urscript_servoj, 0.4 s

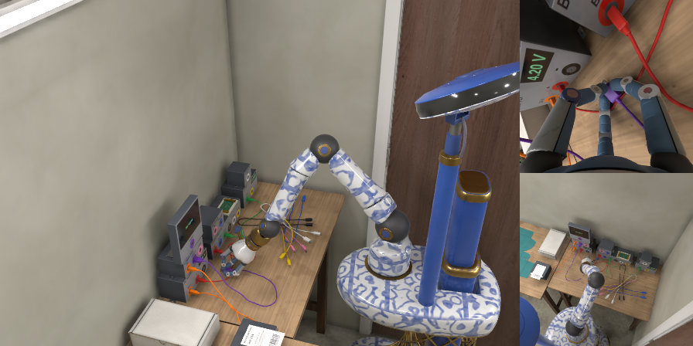R joints 24 43 37 117 44 -23 120, 627 69 856, 65 10 -75, -75 -10 -66, 11, tips 0 -7 145, 16 6 145, -15 5 145. Torso joints 507. Base. Camera 140 1453 2189, 20 -82 -54, -98 -21 -4
servoj([0.4159, 0.7472, 0.6403, 2.0423, 0.7697, -0.3937, 2.0914])
rq_move(236)
set_thumb([0.000, -0.007, 0.145])
set_index([0.016, 0.006, 0.145])
set_middle([-0.015, 0.005, 0.145])
set_torso([0.507])
set_base([0.000, 0.000, 0.0000])

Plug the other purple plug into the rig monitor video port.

servoj([0.4069, 0.6891, 0.6277, 2.0557, 0.8184, -0.3547, 2.0748])
rq_move(255)
set_thumb([0.000, 0.003, 0.141])
set_index([0.002, 0.001, 0.139])
set_middle([-0.001, 0.001, 0.139])
set_base([0.000, 0.000, -0.0005])
